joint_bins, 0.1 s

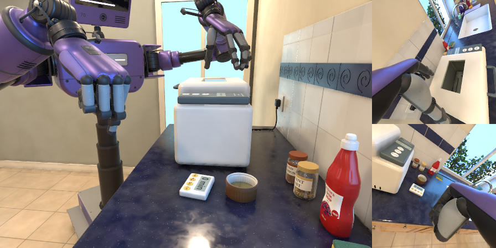R joints 76 32 -47 89 59 -90 20, 895 -257 199, -4 -1 -100, 92 38 -4, 0, tips 37 77 140, 30 83 218, 11 77 130, -17 70 115, -39 68 105. L joints 102 52 -66 112 74 -98 55, 734 346 359, 0 1 -100, -100 0 0, 168, tips 26 19 216, 37 -182 218, 7 -183 219, -22 -184 213, -49 -181 180. Torso joints 456. Camera 1503 -453 371, -77 58 -26, 61 80 -1

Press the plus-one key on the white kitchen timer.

129 120 126 117 129 133 119 0 128 128 128 128 128 128 128 128 128 128 128 128 128 128 128 128 128 128 128 128 128 128 255 128 128 128 128 128 128 128 128 128 128 128 128 128 128 128 128
